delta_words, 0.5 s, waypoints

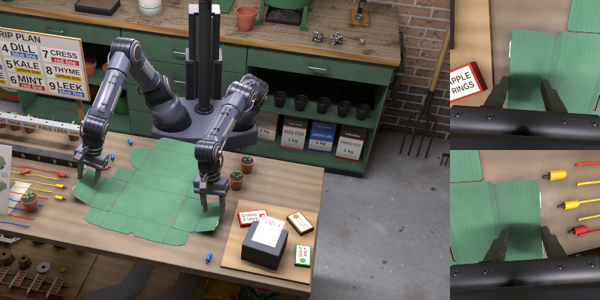R -444 1300 1347, -22 97 -12, -94 -18 28, 52. L 8 1299 1212, 11 97 -22, -95 17 27, 52. Base. Camera 2160, 2 65 76, 100 -4 0

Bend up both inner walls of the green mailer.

R right 40 up 29 near 11 tipnear 5 ccw 1 tipleft 3 close 2 L left 39 up 28 away 13 tipnear 6 cw 1 close 2 B500500500
